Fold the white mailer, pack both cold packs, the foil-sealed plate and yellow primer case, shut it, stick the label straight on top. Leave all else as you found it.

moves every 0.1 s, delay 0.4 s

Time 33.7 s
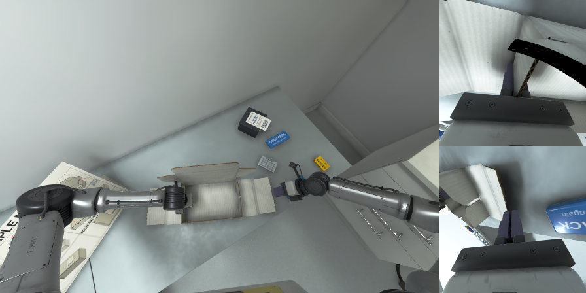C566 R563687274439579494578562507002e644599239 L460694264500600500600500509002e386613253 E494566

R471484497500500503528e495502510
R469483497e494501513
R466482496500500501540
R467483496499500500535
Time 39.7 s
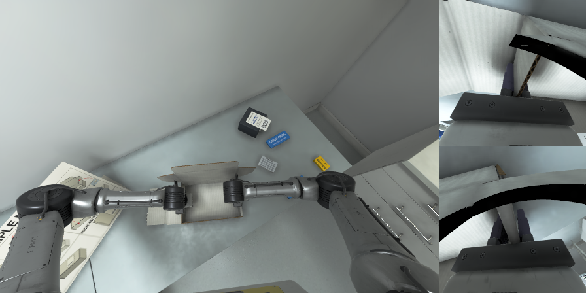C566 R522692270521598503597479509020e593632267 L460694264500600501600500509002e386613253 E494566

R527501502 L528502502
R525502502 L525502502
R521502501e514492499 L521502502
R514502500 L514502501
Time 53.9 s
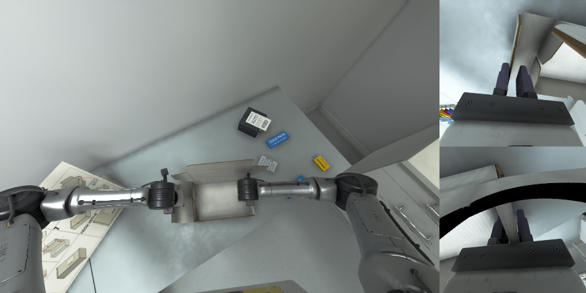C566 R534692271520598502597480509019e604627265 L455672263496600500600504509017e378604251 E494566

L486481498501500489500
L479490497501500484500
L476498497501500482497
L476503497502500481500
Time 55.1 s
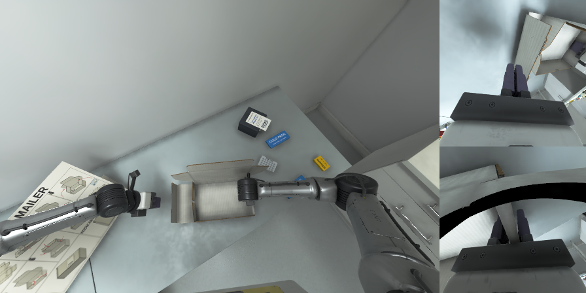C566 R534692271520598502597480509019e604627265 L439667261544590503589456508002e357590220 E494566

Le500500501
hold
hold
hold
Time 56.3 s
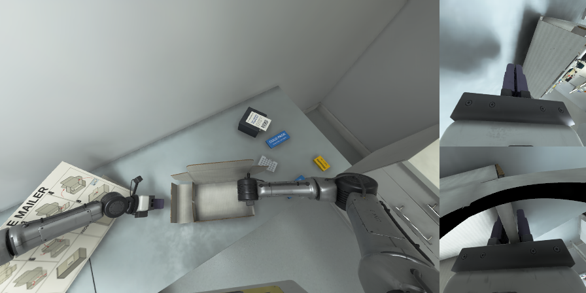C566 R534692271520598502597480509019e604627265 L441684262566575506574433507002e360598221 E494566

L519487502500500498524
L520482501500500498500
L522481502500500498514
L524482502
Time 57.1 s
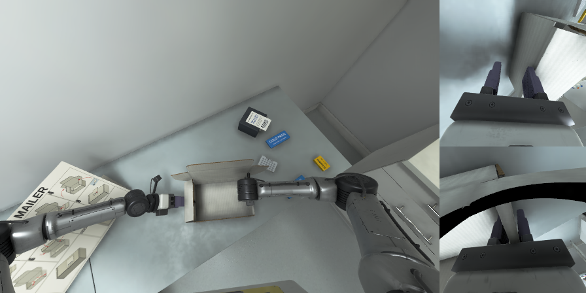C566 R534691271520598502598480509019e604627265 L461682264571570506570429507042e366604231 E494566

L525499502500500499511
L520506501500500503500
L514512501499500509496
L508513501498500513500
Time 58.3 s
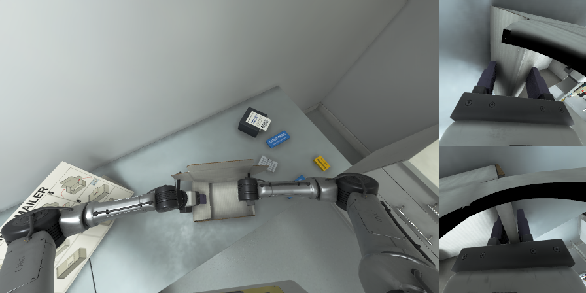C566 R535692271520598502597480509019e605627265 L477684265548588505587452508054e380619239 E494566

L500507499499500510492
L500506499499501510492
L500506499499501510500
L501505499499500510492
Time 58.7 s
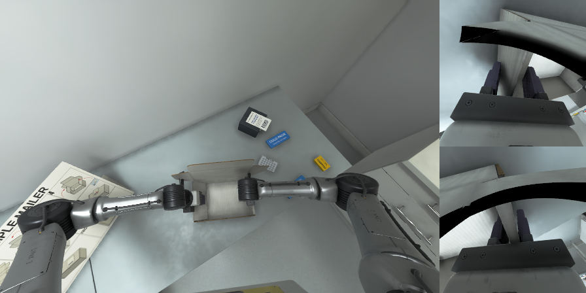C566 R535692271520598502597480509019e605627265 L476686265531595503595469509040e385620245 E494566

L500505499498500510500
L501505499498501510500
L501505499499501510494e515501512
L498505498499500510500e513501510
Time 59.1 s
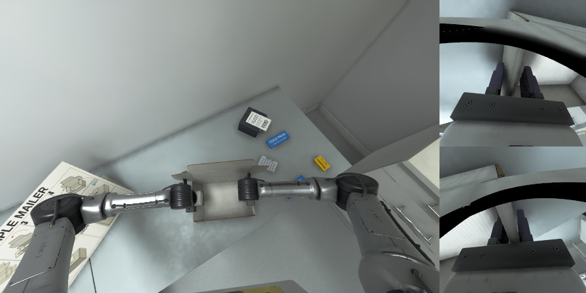C566 R535692271520598502597480509019e605627265 L475688265515599502598485509030e390622249 E494566

L496506498499500509500e511502508
L495507498498500510500
L494507498498501511500
L494507498499501512500
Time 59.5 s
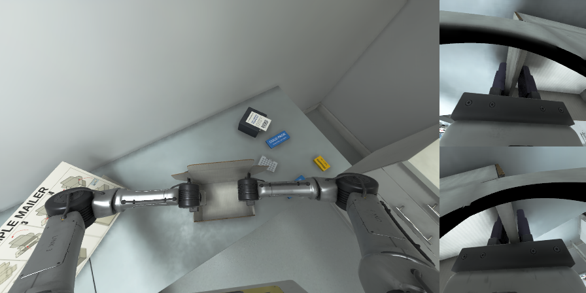C566 R535692271520598502597480509019e605627265 L474688265500600500600500509024e395623253 E494566

L493508498499500512492
L492510498498500509500
L491511497498500506500
hold
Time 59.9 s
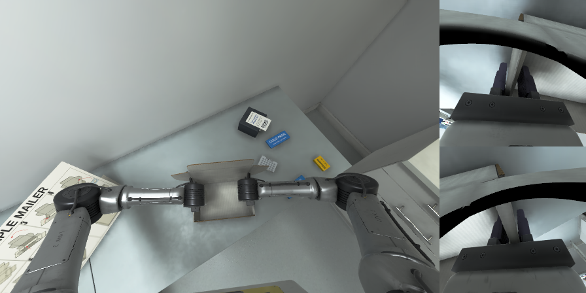C566 R534692271520598502597480509019e604627265 L472689265485599499598515509024e401623257 E494566

L494507498499500504492
hold
L495507498499500504492
hold
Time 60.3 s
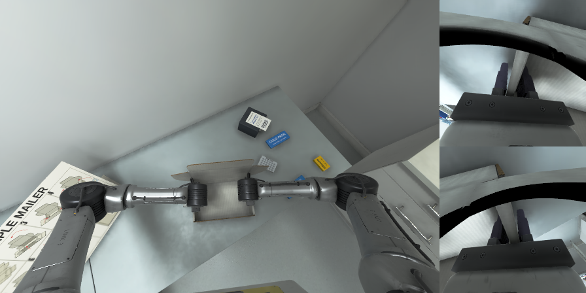C566 R534692271520598502597480509019e604627265 L471690265479598498597521509020e402623258 E494566

hold
L494510498499500504507
L494513498
L494515498499500505500
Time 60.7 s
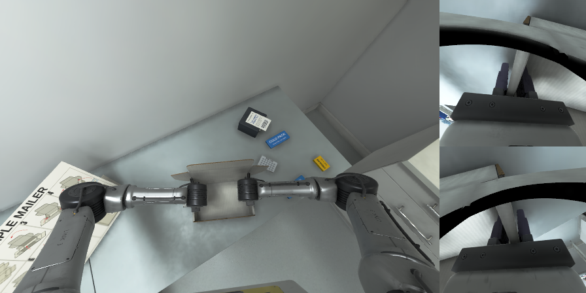C566 R534692271520598502597480509019e604627265 L471690265480598498597520509018e402623257 E494566

L494516497
L494515498499500505507
hold
hold
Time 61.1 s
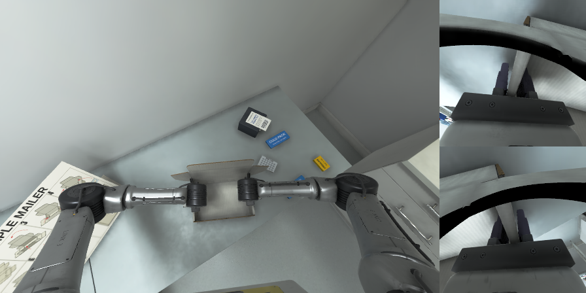C566 R534692271520598502597480509019e604627265 L471691265481598499598519509019e401624257 E494566

R501498498500500497510 L497504498500500502510
R501496497500500498508 L500496498500500501507
R501496497 L501495498
R501497498 L501496499
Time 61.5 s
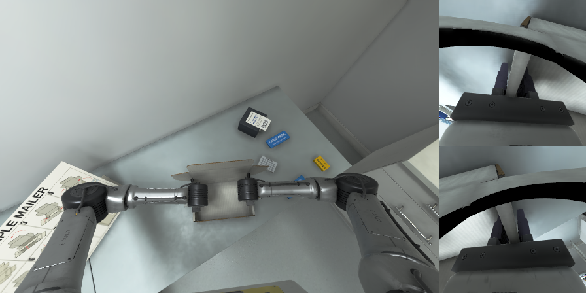C566 R534692271520598502597480509019e604627265 L471692265478598498597522509020e403624257 E494566

R499490499500499501500 L500494500500501499500
R497479500499500506500 L501490501500501497500e495492502
R498466501499500511500 L503484500500500494500e491490502
R501460501499502513539 L504479500500500492500
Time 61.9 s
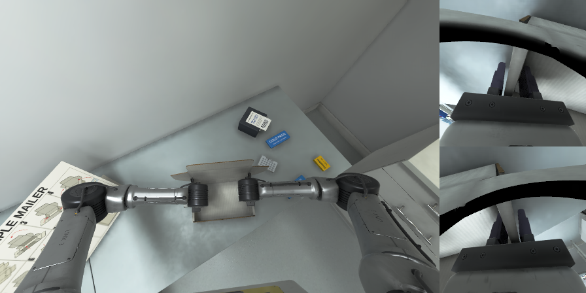C566 R535690270520598502598480509026e605627265 L471690264478598498597522509027e402624257 E494566

R513467500499509511500 L502475500501500491500
R525479500500518508500 L500473500501500491500
R535492500500525504500 L496473499501500492500
R539500501500528501500e534481476 L491474497500500492500
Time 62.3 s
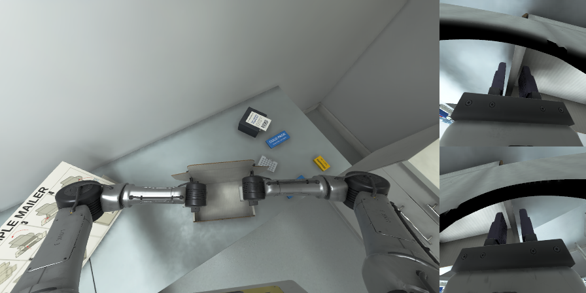C566 R534679270509600501599490509027e609624265 L472685264484599499598516509027e401622258 E494566

R542507504500528500500 L483478495500500495500
R545512506500528500500 L477482494500500498500
R549516507500528500500 L475485493
R550517508500528500500 L474487492
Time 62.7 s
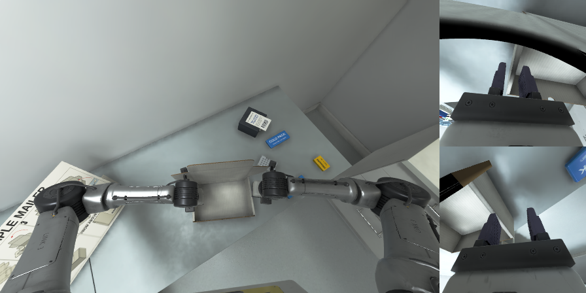C566 R545672271500600500598500481055e623617258 L471673264497600500600503509027e393617257 E494566

R550518509500528500500 L474488493
R547517508500527500500 L477489494e480483487
R539514506500521500500 L483491495
R528510505500515500500 L488494497
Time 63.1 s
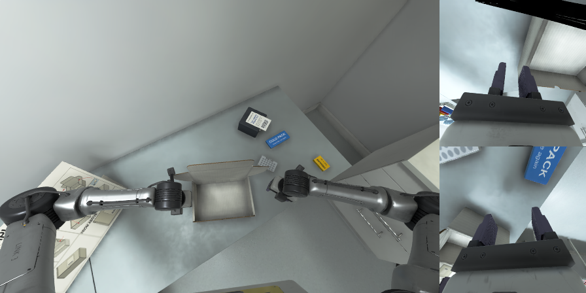C566 R564677273500600500582500443066e636608247 L462666262500600500600500509027e383611251 E494566

R514505503500508500500 L494497498
hold
R500500500
hold
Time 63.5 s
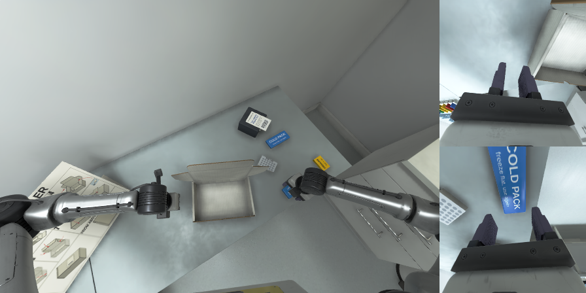C566 R582683276499600500558500418066e643600238 L453661259500600500600500509027e374604245 E494566

R501501500
R504507504
R509513507
R512518510
R513520510
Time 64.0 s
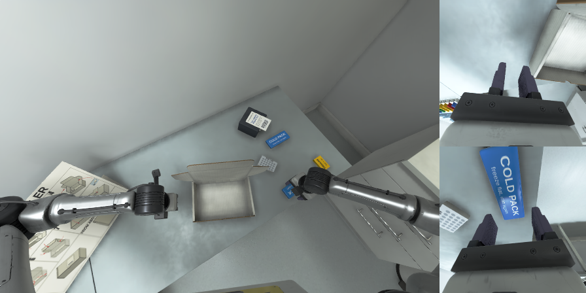C566 R584684277499600500554500416066e644599237 L452661259500600500600500509027e373603244 E494566

R509520507
R505517504500500500495 L499500500
R502510502
hold
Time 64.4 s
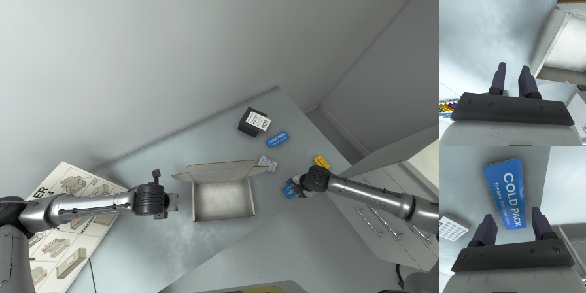C566 R588690280500600500554500416066e644600237 L452661259500600500600500509027e373603244 E494566

hold
R500500500500500499495
R500500500500500500495
R499500500500500500495e500498503
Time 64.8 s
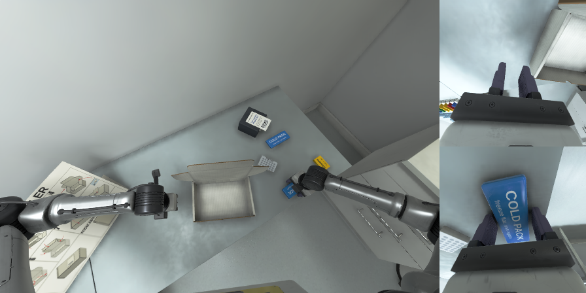C566 R590696281499600500554500416066e642603238 L452661259500600500600500509027e373603244 E494566

R501500500500500500495
R500500500500500500495
hold
R500498500
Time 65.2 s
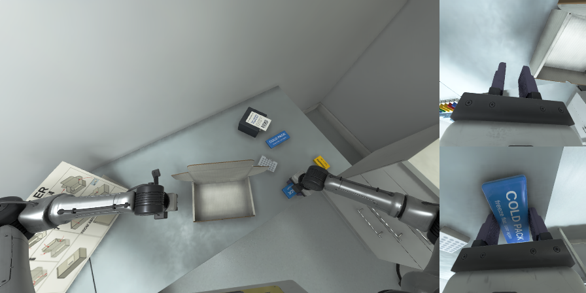C566 R590696281500600500554500416054e642604238 L452661259500600500600500509027e373603244 E494566

R500487500500500500495
R498473500500499500500
R485464495500493500500
R469463490500485500500
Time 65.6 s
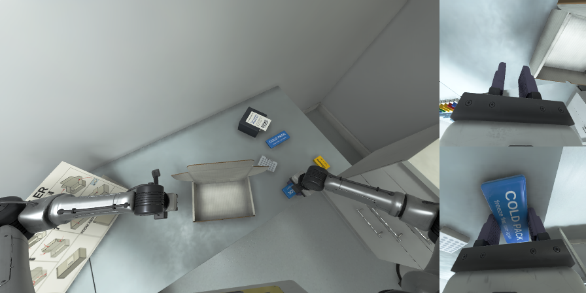C566 R590696281500600500554500416052e642603239 L452661259500600500600500509027e373603244 E494566

R453468484500477500500
R443475482500473500500
R439479481500472500500e478525525
R438481482500473500500e471528530
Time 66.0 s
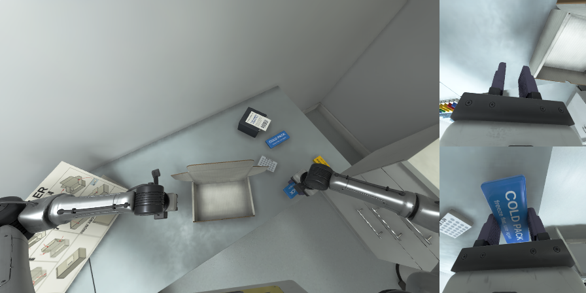C566 R586684280500600500560500420052e644599238 L452661259500600500600500509027e372603244 E494566

R436485485500475500500e462533533
R434491489499479500500e452537535
R433497493499482500500e445536535
R433500496500484501500e440532533
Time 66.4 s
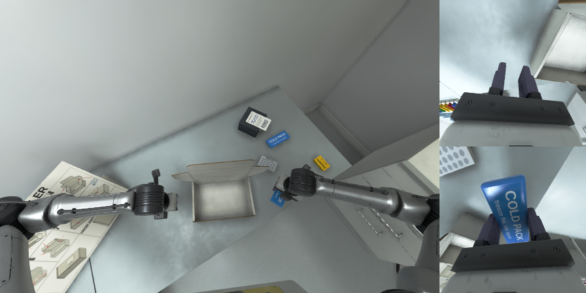C566 R563673272500600500586500448052e639605245 L452661259500600500600500509027e373603244 E494566

R433502496500485501500e436528530
R433502496500486500500e433524526
R433501496500485500500e432518522
R435501497500486501500e435512518
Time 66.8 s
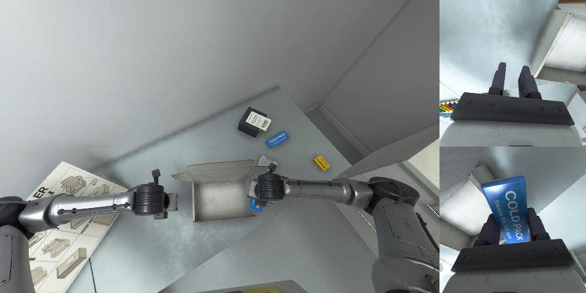C566 R535670268500600500597500476052e620619259 L452661259500600500600500509027e373603244 E494566

R447501497500488501500
R462500498500492501500
R480500498500496500500
hold
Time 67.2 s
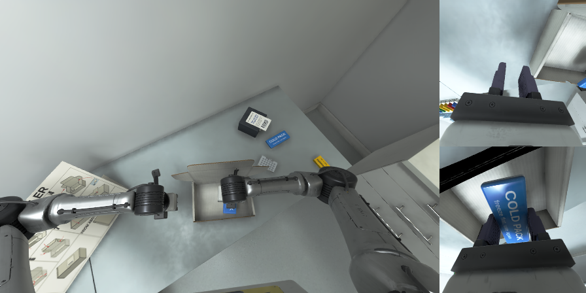C566 R507671267500600500600500498052e592629271 L452661259500600500600500509027e373603244 E494566

hold
hold
hold
hold
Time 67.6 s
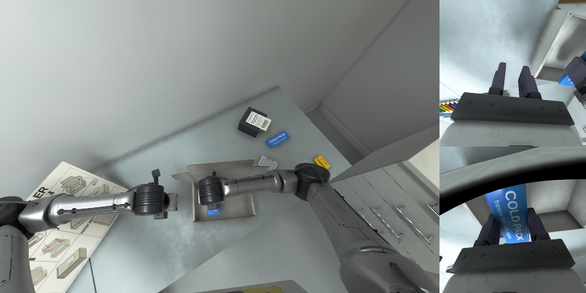C566 R493671266500600500600500508052e574632274 L452661259500600500600500509027e373603244 E494566

R500510500
R500521500
R500531500
R500535500
R501536500e501507492
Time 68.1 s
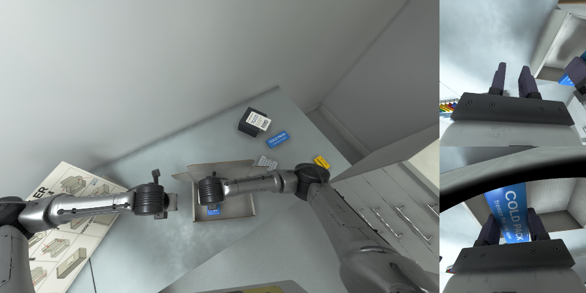C566 R493671266500600500600500508052e574632274 L452661259500600500600500509027e373603244 E494566

R501533499
R500524500
R499516499500499500513
R500508500
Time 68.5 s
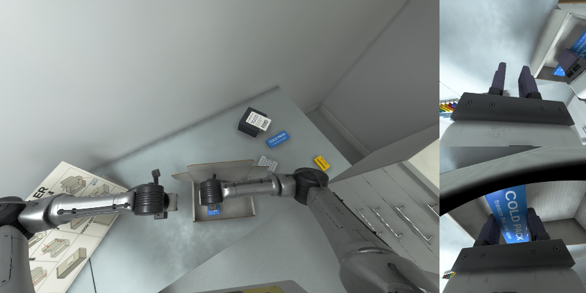C566 R493683266500600500600500508052e574635271 L452661259500600500600500509027e372603244 E494566

hold
hold
hold
hold
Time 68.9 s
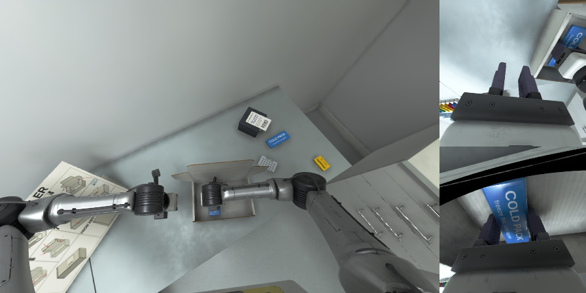C566 R493694266500600500600500508052e574637268 L452661259500600500600500509027e372603244 E494566

hold
hold
R500498500
R499487500
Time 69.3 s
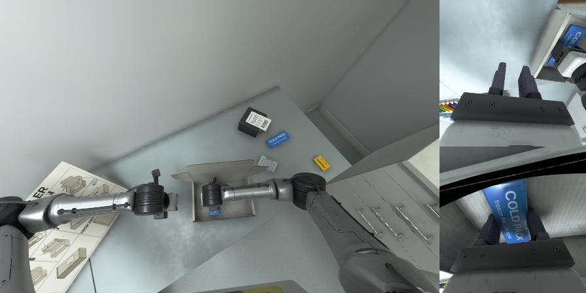C566 R493695266500600500600500509055e574638268 L452661259500600500600500509027e372603244 E494566

R500473500
R502459501
R507452501500501500500e507486514
R526461502500502500500e525484510
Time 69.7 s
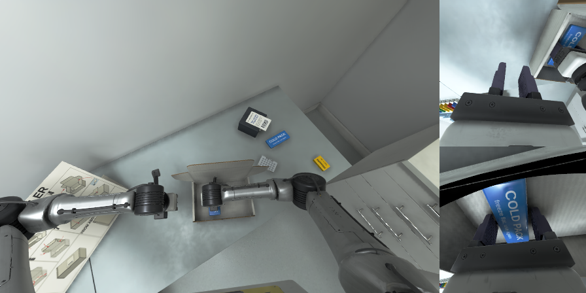C566 R493695266500600500600500509065e574637268 L452661259500600500600500509027e373603244 E494566

R547476503500502500500e546484502
R561489504500503500500e560484493
R565496504500503500500e564481487
R565499504499503499500
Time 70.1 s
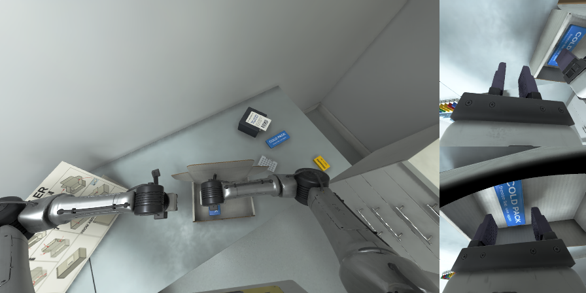C566 R494679266500600500600500508065e576634272 L452661259500600500600500509027e373603244 E494566

R565499504499503499500
R565499504500503500500
R565500505500504500500
R565501505500505500500e553460469
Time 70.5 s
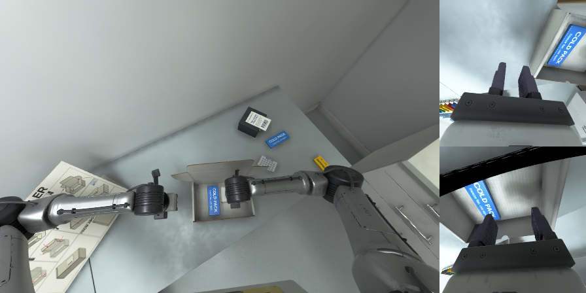C566 R520672268499600500600501504065e605624268 L452661259500600500600500509027e372603244 E494566

R564502505500505500500
R564503506500506499500
R563505508500507499500
R554507520500511500500
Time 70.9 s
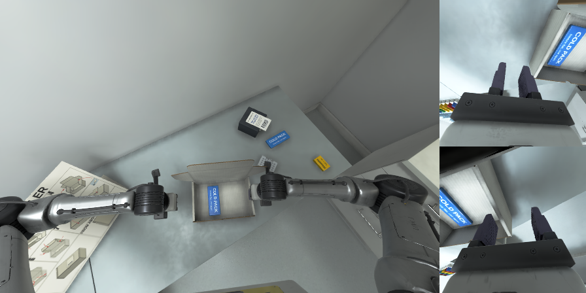C566 R544672269499600500600501499065e624614259 L452661259500600500600500509027e372603244 E494566

R542508535500517500500
R519509550500521500500
R500509560500523500500
R489510564500523500500e475521534
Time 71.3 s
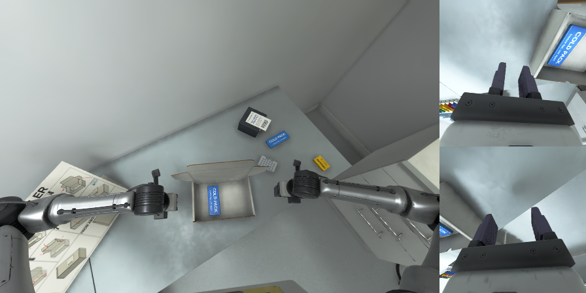C566 R571673272500600500600500491065e642597244 L452661259500600500600500509027e372603244 E494566

R487509564500524499500
R487509563500524499500
R487509563500524500500
R487509563501523500500
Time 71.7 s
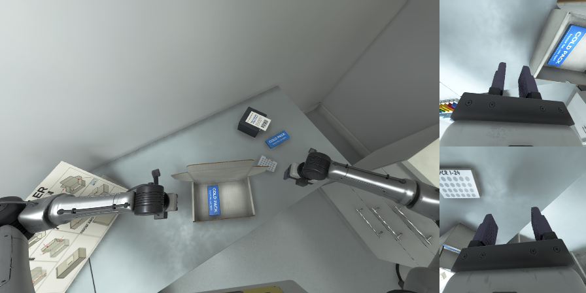C566 R582677291499600500593500463065e641597246 L452661259500600500600500509027e372603244 E494566

R488509561501522499500e459514534
R490508549501519499500e464509529
R492505536501514500500
R496503518500507500500
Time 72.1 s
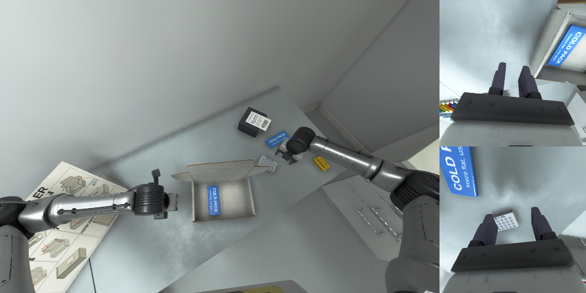C566 R577681317499600499575500434065e628606261 L452661259500600500600500509027e373603244 E494566

R498501506
hold
hold
R505506504501501500500
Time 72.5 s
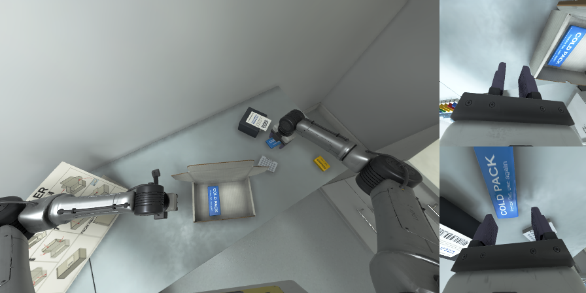C566 R573684338499600500554500416065e614610273 L452661259500600500600500509027e373603244 E494566

R510513508
R513519511500502500500
R513521511500502500500
R510520508
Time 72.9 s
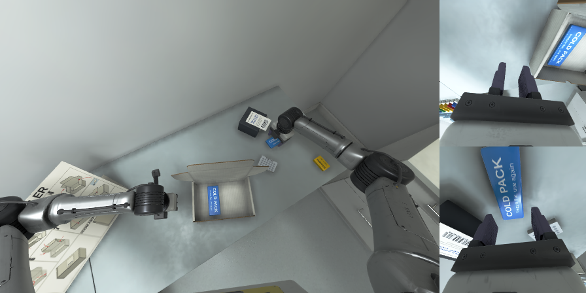C566 R572684340500600499552500415065e612610274 L452661259500600500600500509027e372603244 E494566

R506517503500501500495
R503511501
hold
hold
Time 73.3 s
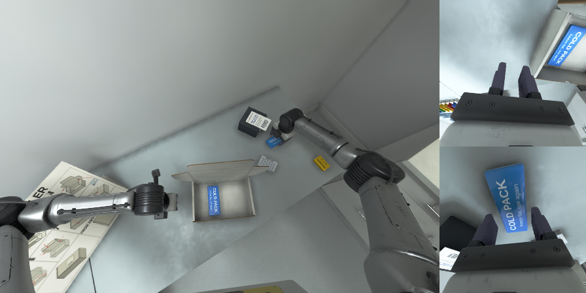C566 R577691344499600500550500413065e608613275 L452661259500600500600500509027e372603244 E494566

hold
R500499500500500499495
hold
R499500500500500500495
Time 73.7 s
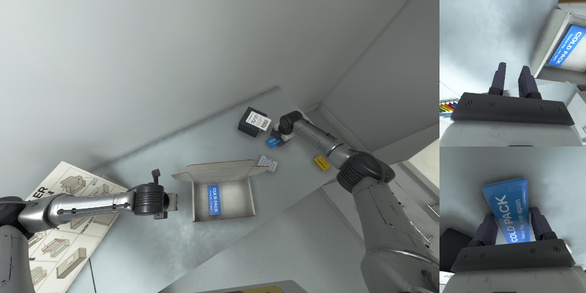C566 R579696345499600500549500413060e605615276 L452661259500600500600500509027e372603244 E494566

hold
R500500500500500500495
L500500500
hold
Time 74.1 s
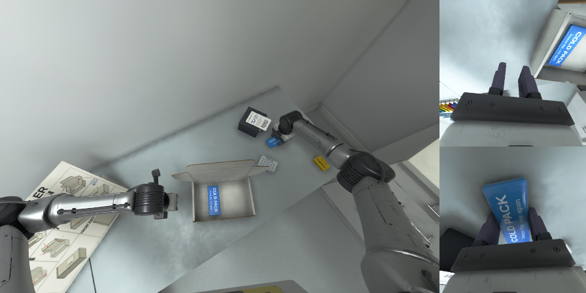C566 R579696345500600500549500413055e605615276 L452661259500600500600500509027e373603244 E494566

R500498500
R500488500
R500477498500499500500
R500469487500497500500
R499469472500494501500e536483484
R498478454500491501500e540484476
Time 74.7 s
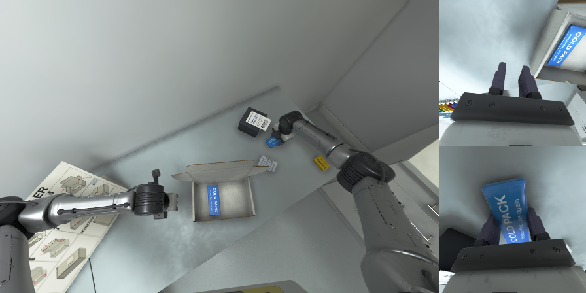C566 R579695345500600500549500413052e605615276 L452661259500600500600500509027e373603244 E494566

R498487442499488500500
R497492437499487500500
R496492437499487500500
R496492438499487500500
